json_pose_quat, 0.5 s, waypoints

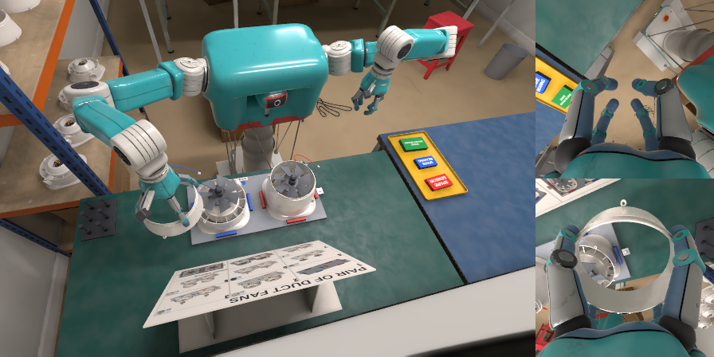R 500 -375 175, 1 0 -100, -91 -41 -1, 126, tips 0 -76 121, 75 0 121, 0 74 122, -74 0 122. L 303 266 180, 1 -1 -100, -6 -100 1, 31, tips 0 22 123, 22 0 123, 0 -22 123, -22 0 123. Base. Camera 846 -262 764, -50 20 -84, 28 96 6
{"right": {"position": [0.500, -0.375, 0.175], "rotation": [0.002, -0.841, 0.541, -0.003], "gripper": 0.126, "thumb": [0.000, -0.076, 0.121], "index": [0.075, 0.000, 0.121], "middle": [0.000, 0.074, 0.122], "ring": [-0.074, 0.000, 0.122]}, "left": {"position": [0.303, 0.266, 0.180], "rotation": [0.005, 0.999, -0.032, 0.003], "gripper": 0.031, "thumb": [0.000, 0.022, 0.123], "index": [0.022, 0.000, 0.123], "middle": [0.000, -0.022, 0.123], "ring": [-0.022, 0.000, 0.123]}, "base": [0.000, 0.000, 0.000]}

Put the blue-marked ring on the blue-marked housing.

{"right": {"position": [0.472, -0.260, 0.191], "rotation": [0.002, -0.715, 0.699, 0.003], "gripper": 0.121, "thumb": [0.000, -0.052, 0.127], "index": [0.036, -0.003, 0.128], "middle": [0.001, 0.039, 0.128], "ring": [-0.038, -0.003, 0.128]}, "left": {"position": [0.303, 0.265, 0.180]}}
